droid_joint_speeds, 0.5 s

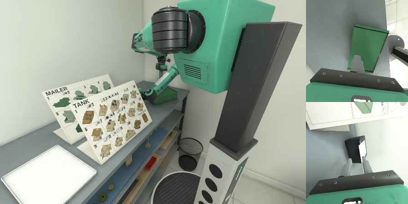R joints 65 2 -123 77 -21 -59 32, 635 131 77, 86 40 -31, 28 13 95, 32. L joints 82 -15 -105 47 93 -75 -30, 638 -176 183, 0 1 -100, -100 4 0, 0. Torso joints 835. Base. Camera -300 574 547, 73 -52 -45, -57 -82 3

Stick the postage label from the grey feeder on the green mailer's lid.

[0.01, -0.06, 0.02, -0.19, 0.00, 0.18, 0.03, 0.73, 0.00, 0.00, 0.00, 0.00, 0.00, 0.00, 0.00, 1.00, 0.000, 0.000, 0.000, 0.000]
